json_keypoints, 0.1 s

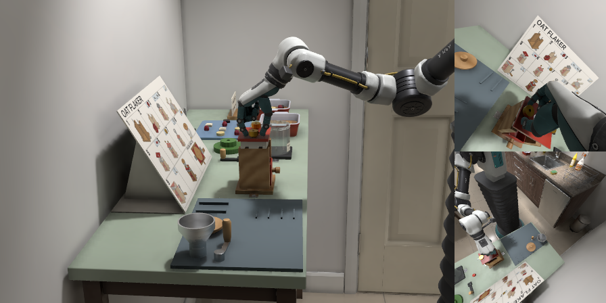R 494 -465 170, -1 -1 -100, 97 -24 -1, 15, tips 15 26 124, 15 68 125, 6 44 68, -10 41 60, -22 40 55. Base. Camera 728 986 609, -10 -94 -32, -99 12 -4
{"arm": {"points": [495.4, -463.6, 290.1, 477.0, -460.5, 170.3, 511.2, -468.9, 170.0], "thumb": [15.5, 25.8, 124.0], "index": [15.3, 68.0, 125.5], "middle": [6.4, 44.0, 68.0], "ring": [-9.9, 41.2, 60.5], "little": [-22.0, 39.7, 54.9]}, "base": [0.0, 0.0, 0.000]}

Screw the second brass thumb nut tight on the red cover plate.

{"arm": {"points": [494.4, -465.2, 290.5, 476.0, -469.0, 170.6, 511.3, -461.3, 170.4], "thumb": [15.0, 25.2, 124.0], "index": [15.3, 68.5, 125.4], "middle": [6.4, 45.0, 71.0], "ring": [-10.0, 41.0, 61.6], "little": [-21.0, 39.7, 56.9]}, "base": [-0.1, -0.1, 0.000]}
